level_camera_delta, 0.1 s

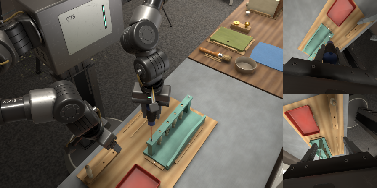R -127 719 443, 19 95 24, -79 0 61, 84. L 21 644 500, 1 100 -1, -98 1 18, 32. Base. Camera 925, -1 74 67, 100 2 0

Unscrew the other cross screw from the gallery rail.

R501501499500500500500 L499505500500447502468
